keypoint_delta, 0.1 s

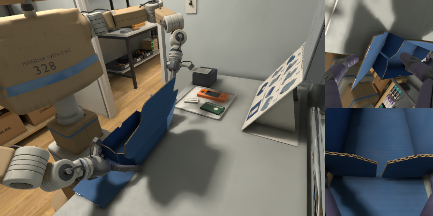R -194 507 467, 41 58 71, 87 0 -50, 126, tips 0 -83 140, 0 84 140. L 3 401 739, -20 83 -52, 5 -52 -85, 67, tips 0 42 146, 0 -42 146. Base. Camera 525, -5 54 84, 100 8 0

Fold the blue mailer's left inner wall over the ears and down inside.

R500500500500500500500500500t500507503i500489504 L524540543500475481456482479t500501500i500500500 B500500500
